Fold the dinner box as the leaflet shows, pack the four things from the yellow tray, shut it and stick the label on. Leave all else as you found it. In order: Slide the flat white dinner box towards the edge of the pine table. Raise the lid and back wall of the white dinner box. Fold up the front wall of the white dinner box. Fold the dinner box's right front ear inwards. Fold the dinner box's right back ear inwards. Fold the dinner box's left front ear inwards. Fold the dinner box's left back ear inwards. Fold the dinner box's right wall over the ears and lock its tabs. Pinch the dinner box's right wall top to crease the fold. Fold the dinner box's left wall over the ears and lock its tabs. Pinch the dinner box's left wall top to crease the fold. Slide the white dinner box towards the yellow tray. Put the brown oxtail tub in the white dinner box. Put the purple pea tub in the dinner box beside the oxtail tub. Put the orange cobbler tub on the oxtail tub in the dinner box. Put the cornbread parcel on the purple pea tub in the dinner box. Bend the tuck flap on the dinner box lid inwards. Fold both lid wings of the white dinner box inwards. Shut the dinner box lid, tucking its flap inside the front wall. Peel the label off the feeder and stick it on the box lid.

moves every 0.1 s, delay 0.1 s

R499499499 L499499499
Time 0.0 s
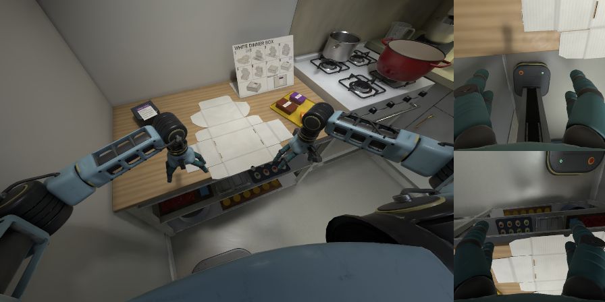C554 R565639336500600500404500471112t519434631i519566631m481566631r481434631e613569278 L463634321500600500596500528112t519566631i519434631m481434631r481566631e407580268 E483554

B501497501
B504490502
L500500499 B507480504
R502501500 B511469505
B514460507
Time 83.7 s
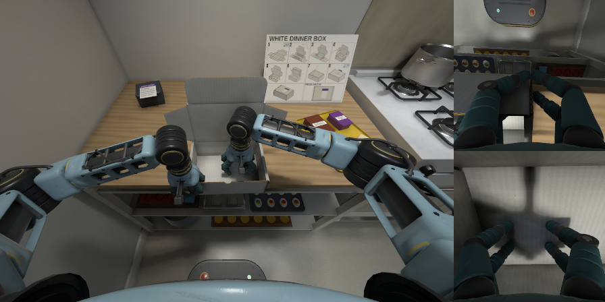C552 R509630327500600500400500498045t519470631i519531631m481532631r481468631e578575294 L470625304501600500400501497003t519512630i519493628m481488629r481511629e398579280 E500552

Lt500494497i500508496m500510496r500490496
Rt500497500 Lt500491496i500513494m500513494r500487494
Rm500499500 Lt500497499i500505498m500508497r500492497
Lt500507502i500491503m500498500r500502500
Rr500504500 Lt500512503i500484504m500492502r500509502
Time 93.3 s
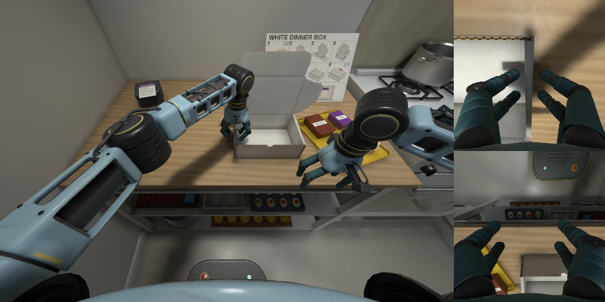C552 R562601300500600500400500500080t518451631i519548632m481548631r481452631e622555254 L508616356500600500400500501028t519522630i519478631m481478630r481522631e457561298 E500552

hold
Lt500500501
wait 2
Lm500500501
L498485497
L498461495e493480503
L492442486500500499500e476478507
L480438471e454482509
L465449458
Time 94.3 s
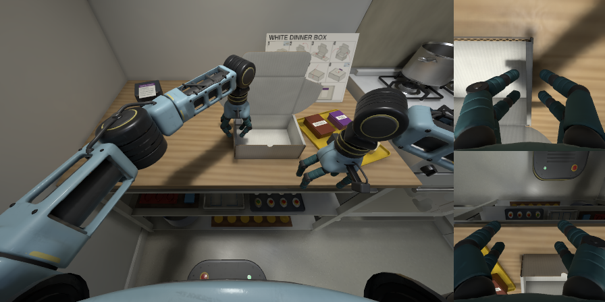C552 R562601300500600500400500500080t518451631i519548632m481548631r481452631e622555254 L507608355500600500400500501028t519522631i519478631m481478631r481522631e454558299 E500552

L448465450e420499501
L437481446e414499493
L432490444e414494485
L430494443e418495477
L430496443e422497469
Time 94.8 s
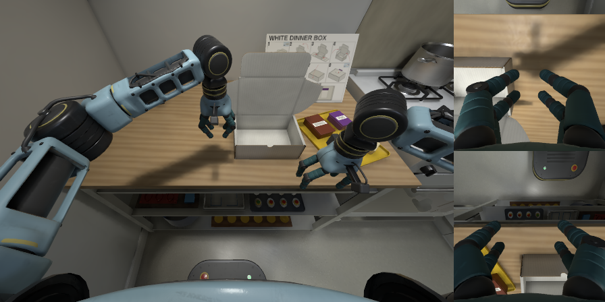C552 R562601300500600500400500500080t518451631i519548632m481548631r481452631e622555254 L490594338501600502400501501028t519522631i519478631m481478631r481522631e425556299 E500552

L430496443e426500462
L430496444498499501500e431500456
L430497444e434500448
L430496445
L434496448
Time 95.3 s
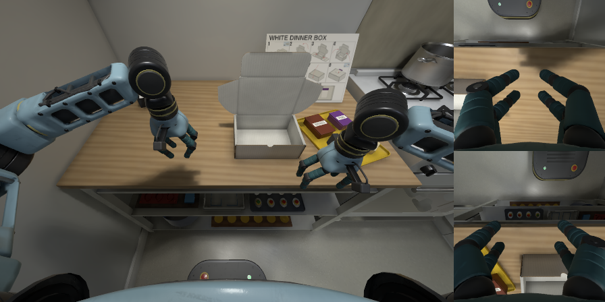C552 R562601300500600500400500500080t518451631i519548632m481548631r481452631e623555254 L463592318501600502400501501028t519522631i519478631m481478631r481522631e395555285 E500552

L441497453
L448497458
L453497462
L462498469
L475499479
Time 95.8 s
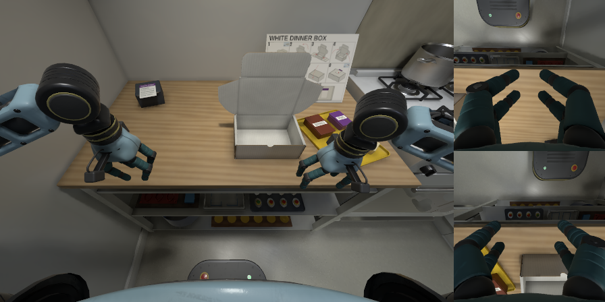C552 R562601300500600500400500500080t518451631i519548632m481548631r481452631e623555254 L441591301501600501400501501028t519522631i519478631m481478631r481522631e377553261 E500552

hold
hold
hold
hold
hold
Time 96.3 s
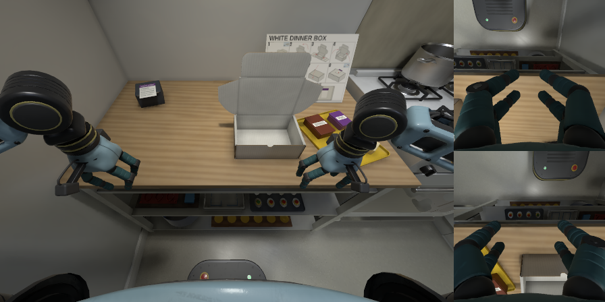C552 R562601300500600500400500500080t518451631i519548632m481548631r481452631e623555254 L435591296501600500400501501028t519522631i519478631m481478631r481522631e374552252 E500552

hold
hold
hold
L501500500
hold
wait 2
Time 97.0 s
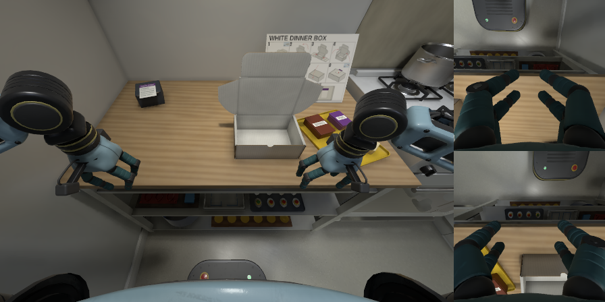C552 R562601300500600500400500500080t518451631i519548632m481548631r481452631e623555254 L435591296500600500400500500028t519522631i519478631m481478631r481522631e374552252 E500552

hold
B504494500
B511482500
L502499500 B519469499
B526458499
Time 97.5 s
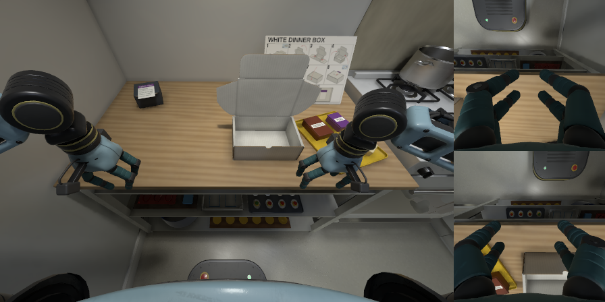C552 R563601301501600500400501500080t518451631i519548632m481548631r481452631e623555255 L435592296501600500400501500028t519522631i519478631m481478631r481522631e375552253 E500552

B530451499
B532448499
B531450499
B528455499
B523463499
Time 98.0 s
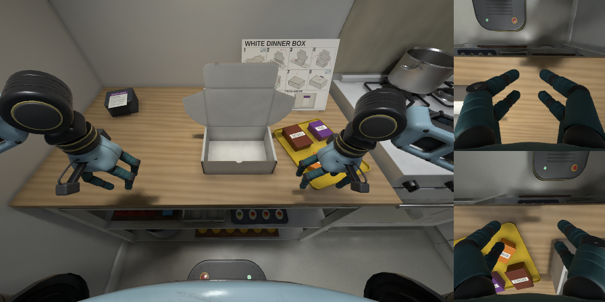C552 R562601300500600500400500500080t518451631i519548632m481548631r481452631e619555252 L434591296500600500400500500028t519522631i519478631m481478631r481522631e371552250 E500552

B516474499
B508487500
hold
hold
hold
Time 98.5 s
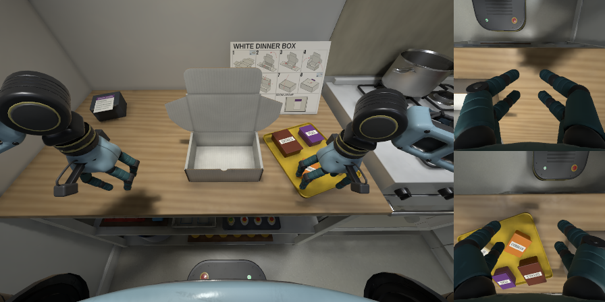C552 R562601300500600500400500500080t518451631i519548632m481548631r481452631e622555254 L434591295500600500400500500028t519522631i519478631m481478631r481522631e373552251 E500552

hold
hold
hold
hold
hold
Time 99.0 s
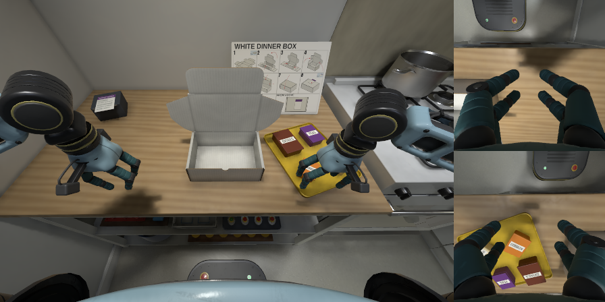C552 R562601300500600500400500500080t518451631i519548632m481548631r481452631e622555254 L435591296500600500400500500028t519522631i519478631m481478631r481522631e373552252 E500552

R498499525500496500500t500496500i500504500m500504500r500496500
R498500551500491500500t500493500i500507500m500507500r500493500
R497501574500487500500
R496504583500486500500
R495510584501485500500
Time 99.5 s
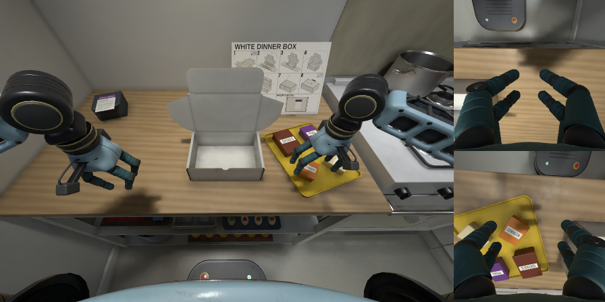C552 R562601315500600499400500491092t518445631i519554632m481554631r481446631e619557263 L435591296500600500400500500028t519522631i519478631m481478631r481522631e374552252 E500552

R495516581502485500500e462507548
R496519570502487499500r500499500e464506540
R497520560502489499500e466504534
R498519552502490499500e467503530
R498517547502491500500
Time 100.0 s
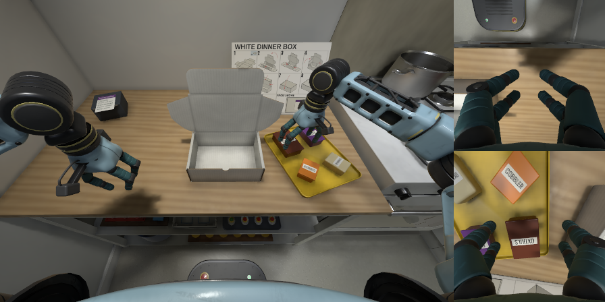C552 R561608344500600498403499474094t518445631i519555632m481555631r481445631e606560280 L435591295500600500400500500028t519522631i519478631m481478631r481522631e374552252 E500552

R499512533
hold
hold
hold
hold
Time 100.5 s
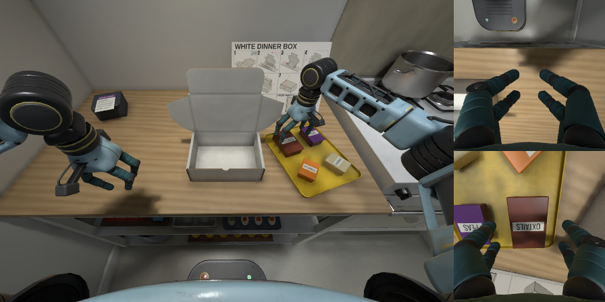C552 R560611354500600499405500468094t518445631i519555632m481555631r481445631e598560287 L435591295500600500400500500028t519522631i519478631m481478631r481522631e374552251 E500552

hold
hold
hold
R501500500
hold
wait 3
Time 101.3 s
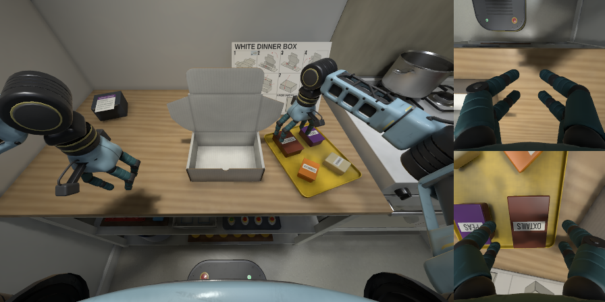C552 R560612354500600500405500468094t518445631i519555632m481555631r481445631e597561287 L435591295500600500400500500028t519522631i519478631m481478631r481522631e374552252 E500552

R501512500500499500500
R501523500
R501532500
R501532500
R500530499
R500525499t500505500i500496500m500495500r500505500
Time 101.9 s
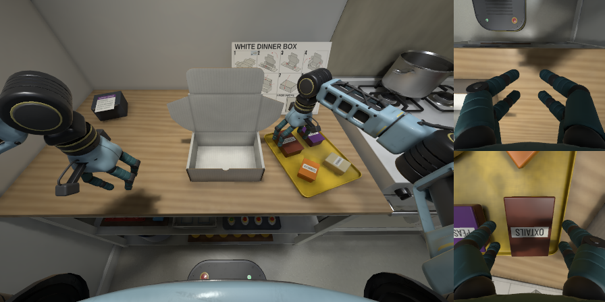C552 R561620355500600500406500467094t518445631i519555632m481555631r481445631e597564287 L435591295500600500400500500028t519522631i519478631m481478631r481522631e374552251 E500552

R500517499t500511500i500490500m500489500r500511500
Rt500511500i500490500m500489500r500511500
Rt500511500i500490500m500489500r500511500
Rt500511500i500490500m500489500r500511500
Rt500511500i500490500m500494500r500511500
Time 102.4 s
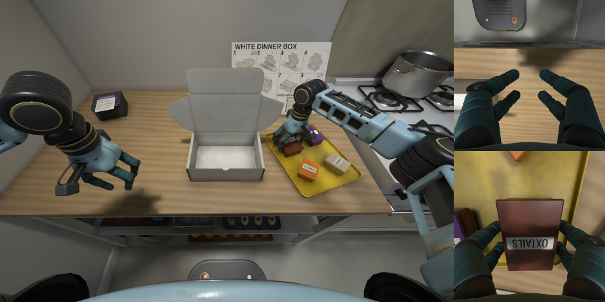C552 R561626355500600500406500467072t518457631i519545632m481544631r481455632e596566287 L435591295500600500400500500028t519522631i519478631m481478631r481522631e374552251 E500552

Rt500500499i500500499m500499500r500500499
Rt500503500i500494500m500493500r500505500
Rt500506499i500488499m500486499r500510499
Rt500509499i500485499m500484499r500513499
Rr500513499
Ri500487499m500486499
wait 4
R500498498
hold
hold
hold
R500471496
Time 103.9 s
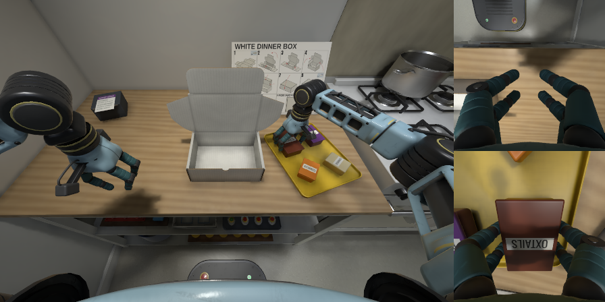C552 R561626355500600500406500467066t518459631i519542631m481542631r481459631e596566287 L435591295500600500400500500028t519522631i519478631m481478631r481522631e374552251 E500552

R499444490500501500500
R497428473501503500500
R492429457500506500500e524474486
R471446453500509500500
R447464459499510500500
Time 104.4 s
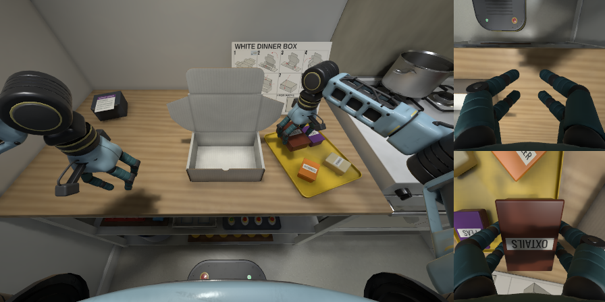C552 R560609349500600501405500469066t518459631i519542631m481542631r481459631e601561284 L435591295500600500400500500028t519522631i519478631m481478631r481522631e374552251 E500552

R425481472499511500500
R413492482499511500500
R407497488499511500500
R406499489500510500500
R406500489500510501500e431497528
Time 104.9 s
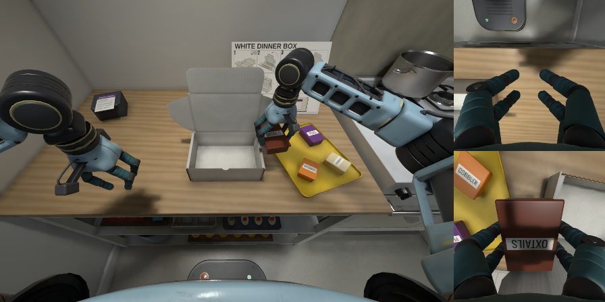C552 R534600339500600500401500483066t518459631i519542631m481542631r481459631e592558291 L435591296500600500400500500028t519522631i519478631m481478631r481522631e374552252 E500552

R406500490501510501500
R406500490501510501500
R410504491501510501500
R434525495
R462549500
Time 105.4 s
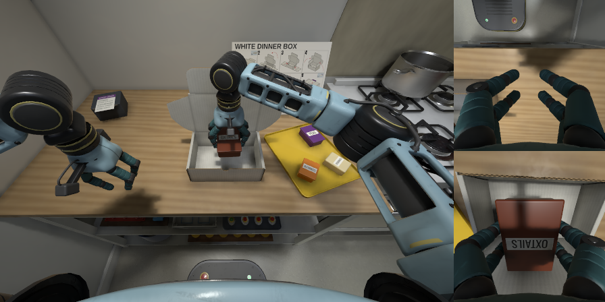C552 R498601336501600500400501497066t518459631i519542631m481542631r481459631e564557300 L435591295500600500400500500028t519522631i519478631m481478631r481522631e374552252 E500552

R485562502
R497561502
R500548500
R501535499
R501520499
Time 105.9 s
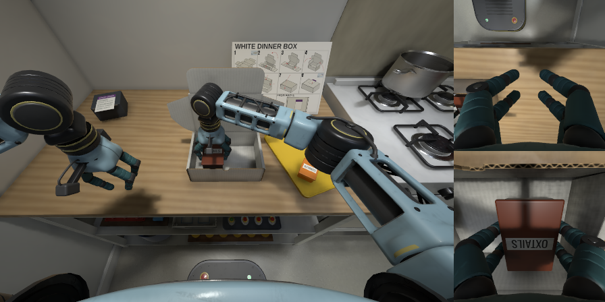C552 R488621336500600500400500500066t518459631i519542631m481542631r481459631e554566298 L435591295500600500400500500028t519522631i519478631m481478631r481522631e374552252 E500552

R502510499500500500500
hold
hold
hold
hold
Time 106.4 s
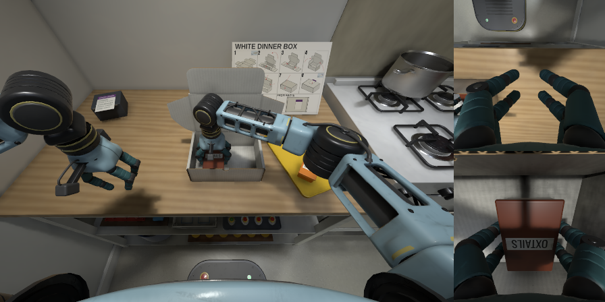C552 R488627336500600500400500500067t518459631i519543631m481542631r481459631e555569298 L435591295500600500400500500028t519522631i519478631m481478631r481522631e374552252 E500552

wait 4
R501499499t500504500i500494500m500493500r500507500
Rt500499500i500501500m500499500r500500499
Rt500498500i500502500m500502500r500498500
Rt500496500i500504500m500504500r500496500
Rt500491500i500508500m500509500r500492500
Rt500492500i500506500m500507500
Rt500495500m500504500r500495500
Rt500499500r500498500
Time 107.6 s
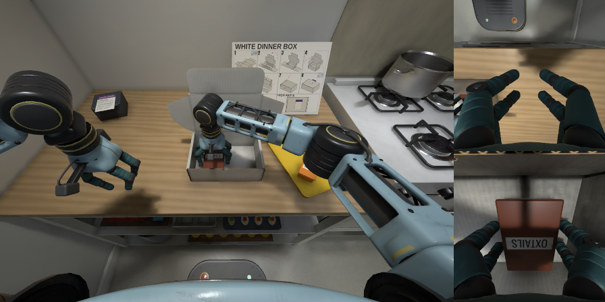C552 R488626336500600500400500500083t518450631i519549631m481550631r481451631e554569298 L435591295500600500400500500028t519522631i519478631m481478631r481522631e374552252 E500552

R502484499e500490503
R501457499e501478505
R508434496e510470506
R519425489e522469505
R539437486501498500500t500501500i500499500e541476502
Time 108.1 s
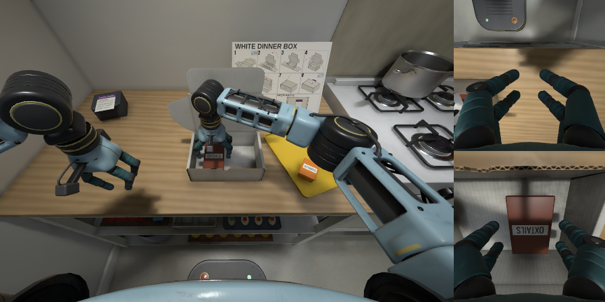C552 R489614336500600500400500500084t518449631i519550631m481550631r481450631e556564299 L435591295501600500400501500028t519522631i519478631m481478631r481522631e374552252 E500552

R562459490502495500500
R581480496502493500500m500499500r500501500
R591493499502491500500
R596498501502491500500t500501500
R596500501503491500500
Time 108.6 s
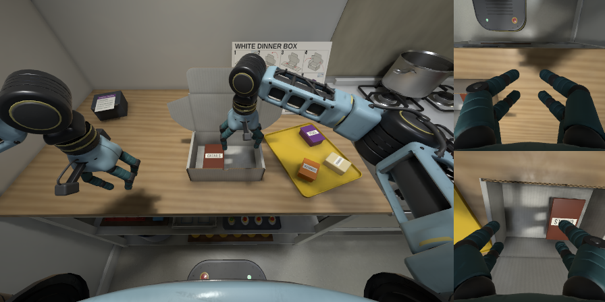C552 R514601334499600503400499493083t518450631i519549631m481549631r481450631e578559297 L435591296501600500400501501028t519522631i519478631m481478631r481522631e374552252 E500552

R597501501503491500500i500499500m500499500r500501500e570499459
R597501502503491500500e565495454
R596503507503491500500t500501500r500501500
R594506515503490500500
R588511527503490499500
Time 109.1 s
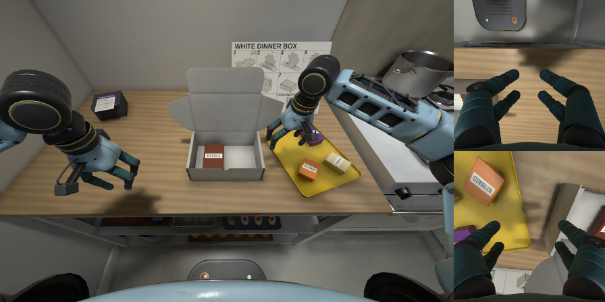C552 R550601336497600508402498481081t518451631i519549631m481549631r481451631e605558281 L435591296501600500400501500028t519522631i519478631m481478631r481522631e374552252 E500552

R581515541503490499500
R570519549504491499500
R558519550504492499500
R547519548504494499500
R541518547503494499500
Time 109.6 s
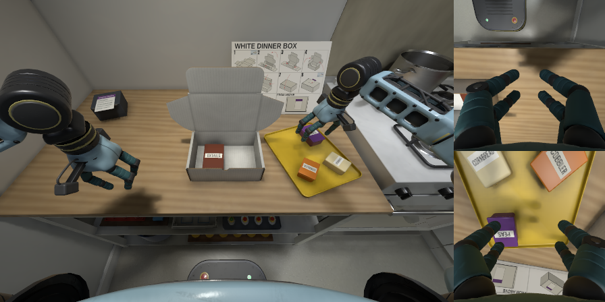C552 R578607352495599511405499468081t518452631i519549631m481549631r481451631e611559275 L435591296500600500400500500028t519522631i519478631m481478631r481522631e374552252 E500552

R532515538503495499500
R521510525
hold
hold
hold
